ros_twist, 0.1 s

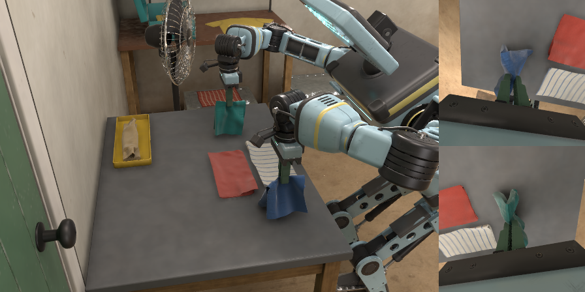R 538 -270 891, -1 0 -100, 0 -100 0, 3. L 482 202 890, 0 1 -100, 1 -100 -1, 9. Base. Camera 789 1066 1554, -13 -84 -53, -99 17 -2

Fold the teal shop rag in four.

right_twist: {linear: {x: -0.071, y: 0.050, z: 0.040}, angular: {x: 0.00, y: 0.00, z: 0.00}}
right_gripper: {position: 0.004}
left_twist: {linear: {x: 0.004, y: -0.056, z: 0.038}, angular: {x: 0.00, y: 0.00, z: 0.00}}
left_gripper: {position: 0.007}
cmd_vel: {linear: {x: 0.000, y: 0.000}, angular: {z: 0.00}}
